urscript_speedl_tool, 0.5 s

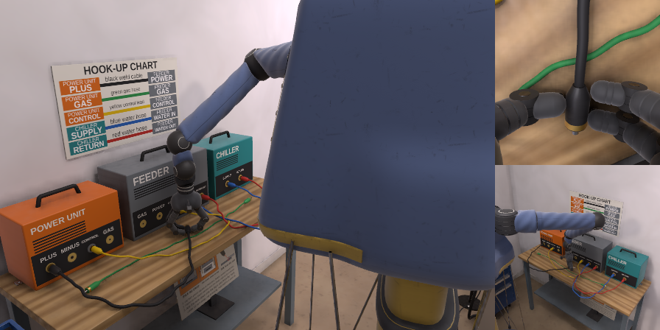R -236 710 1348, -3 99 12, -98 0 -22, 21, tips 0 -22 158, 15 21 160, -15 21 160. Base. Camera 719, 0 31 95, 100 1 0

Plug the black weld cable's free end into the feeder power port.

speedl(in_tool([0.002, 0.002, 0.009, 0.00, 0.00, 0.00]), a=5)
rq_move(219)
set_thumb([0.000, 0.000, 0.000])
set_index([0.000, 0.000, 0.000])
set_middle([0.000, 0.000, 0.000])
set_base([0.000, 0.000, 0.000])
